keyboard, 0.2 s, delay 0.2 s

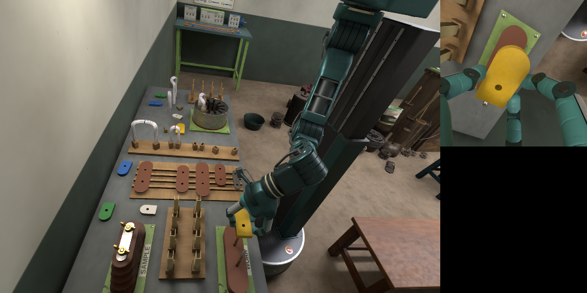R 169 537 327, 1 100 0, 100 -1 5, 38, tips 0 -46 153, 16 9 153, -16 9 153. Base. Camera 699, 10 64 76, 99 -16 0

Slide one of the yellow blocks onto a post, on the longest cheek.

> f4 x15
